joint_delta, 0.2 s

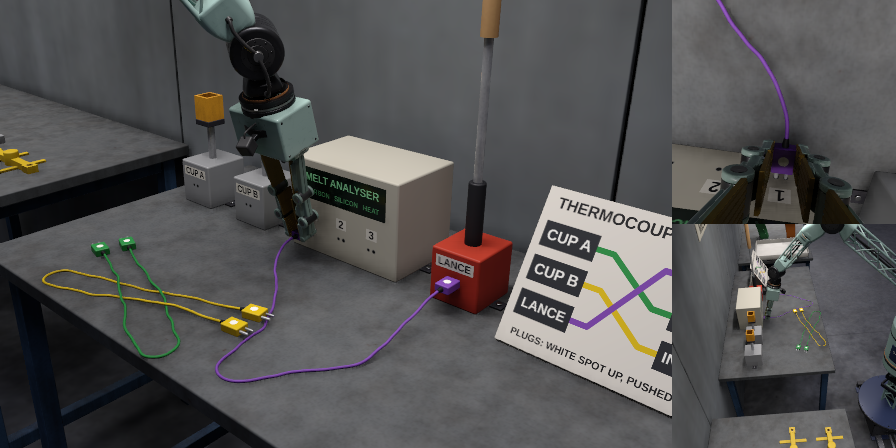R joints 60 49 92 14 26 -36, 527 -787 67, 21 -15 -97, 59 81 0, 25. Torso joints 167. Base. Camera -662 -993 585, 91 11 -39, 11 -99 0

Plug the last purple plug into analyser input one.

R497505489503499504475 B500500500
